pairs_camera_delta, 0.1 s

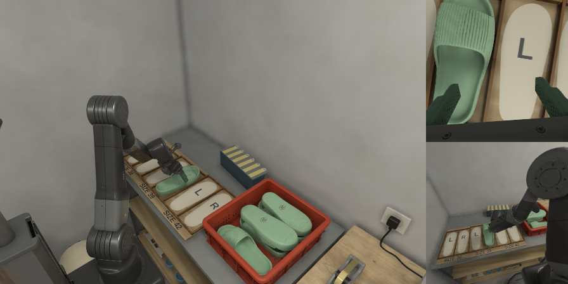R -174 169 1368, 29 64 71, 79 26 -56, 98. Base. Camera 1034, -3 -83 -56

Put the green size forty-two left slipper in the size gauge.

position x=+35 y=-1 z=-24 rotation rx=-6.5 ry=-6.4 rz=-3.5 | base forward=+0 left=+0 turn_left=+0.0
